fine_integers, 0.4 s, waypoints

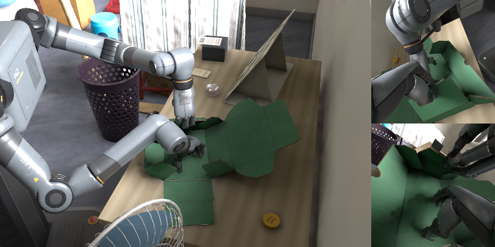R 590 -81 18, 1 0 -100, 51 86 1, 70, tips 16 3 123, 28 90 125, 6 89 124, -17 91 121. L 577 1 126, -1 39 -92, -12 92 38, 0, tips 16 -37 123, 24 -51 124, 6 -54 124, -13 -56 123. Base. Camera 565 -964 926, 2 76 -64, 100 -4 -2
58997,-8098,1832,8246,30198,101,7012,1633,297,12323,2751,9015,12516,560,8904,12423,-1650,9056,12112,57730,115,12620,-1873,30621,6147,0,1569,-3709,12280,2386,-5133,12448,560,-5382,12416,-1336,-5620,12256,0,0,0

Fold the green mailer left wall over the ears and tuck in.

58971,-8330,325,8275,30316,-70,6826,1672,458,12425,2748,8958,12533,560,8916,12412,-1667,9050,12113,58117,704,12208,-1894,30678,5920,0,1973,-5616,11533,2288,-3820,11871,560,-4828,12116,-1286,-4775,11908,0,0,3
